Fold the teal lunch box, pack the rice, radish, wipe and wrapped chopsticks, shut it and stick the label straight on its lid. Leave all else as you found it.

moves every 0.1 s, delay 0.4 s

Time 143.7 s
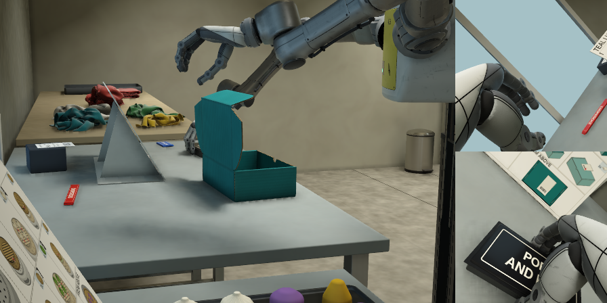C511 R475603795500600500408500460070t512508634i525595636m506594635r489594632e568502822 L477525603444583505579555471034t514474634i525424635m506424636r488424631e589473537

Rt501526496
Rt501526496m500490499r500496500
Rt501526496
Rt501525497
R502495500t501524497
R502489500t501523497i500487499m500491499e496489498
R501481499t500523497
R501473499t500522498
R502465499t500522498i499489500m500492500
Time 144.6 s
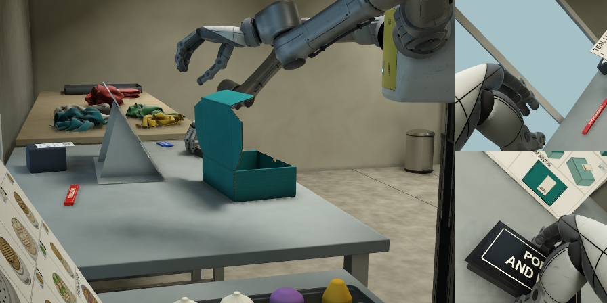C511 R475603795500600500408500460067t512510634i525593635m506593635r489594631e568501822 L477525603444583505579555471034t514474634i525424635m506424636r488424631e589473537

R502459499t500522498
R503458495t500522498
R505461488t500523498m500492499
R509470476t500524497i499488499
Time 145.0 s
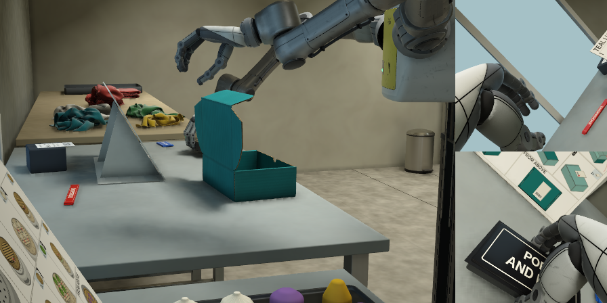C511 R475594795500600500408500461067t512510634i525593635m506593635r489593631e570493823 L477525603444583505579555472034t514474634i525424635m506424636r488424631e589473537

R511481467t501525497i499487499m500491499
R511490466t501525497
R511496470t500525497
R510499472499501500500t500525497
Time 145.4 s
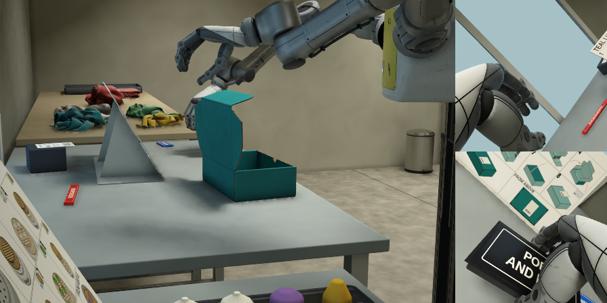C511 R476578791499600500408499461067t512510634i525593636m507593636r489593631e574484825 L477525603444583505579555471034t514474634i525424635m506424636r488424631e589473537

R510499472t500524497e494508497
R510500472t500524497e494506497
R510499471t500524497e493507496
R510499471500500500500t500524497e491507495
